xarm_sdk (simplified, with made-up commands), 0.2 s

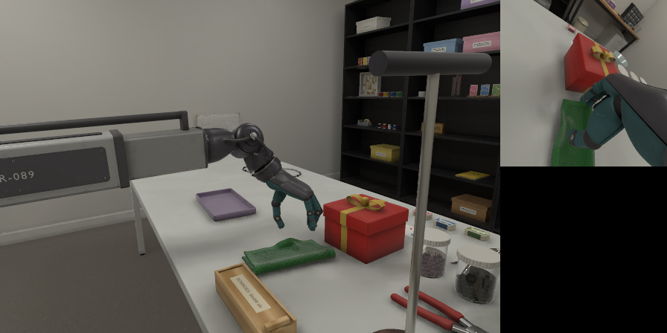R 532 -529 71, 0 -1 -100, 29 -96 1, 54, tips 15 13 122, 21 81 123, 4 82 123, -13 82 119, -28 83 106. Camera -168 -665 379, 92 32 -23, 32 -95 -4
arm.set_servo_cartesian([531.9, -529.5, 71.5, 179.6, 0.1, 16.8])
arm.set_gripper_position(489)
arm.move_thumb(14.7, 13.0, 122.3)
arm.move_index(20.6, 81.3, 123.3)
arm.move_middle(3.9, 81.7, 122.8)
arm.move_ring(-12.7, 81.7, 119.4)
arm.move_little(-27.8, 83.3, 106.0)

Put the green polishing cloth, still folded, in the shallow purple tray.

arm.set_servo_cartesian([522.2, -547.2, 69.0, 177.6, -0.1, 29.8])
arm.set_gripper_position(493)
arm.move_thumb(15.1, 12.7, 122.1)
arm.move_index(20.6, 81.7, 123.3)
arm.move_middle(3.9, 81.9, 122.9)
arm.move_ring(-12.1, 81.1, 119.8)
arm.move_little(-27.8, 83.5, 106.7)
